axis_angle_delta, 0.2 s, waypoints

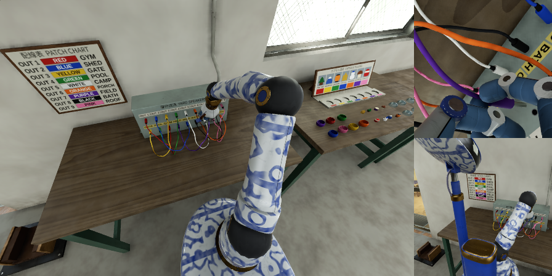R 630 -63 132, 38 1 -92, 92 6 38, 14, tips 0 29 103, 8 0 129, -8 0 129. Base. Camera 15 128 706, 63 -19 -75, -29 -96 0

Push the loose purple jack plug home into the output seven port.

position: 1.4 0.0 0.6; rotation: -0.13 -0.42 -0.90 1.1; gripper: 0.0; thumb: 0.0 0.0 0.0; index: -1.4 -0.1 -1.0; middle: 1.4 -0.1 -1.0
base: 0.0 0.0 0.0
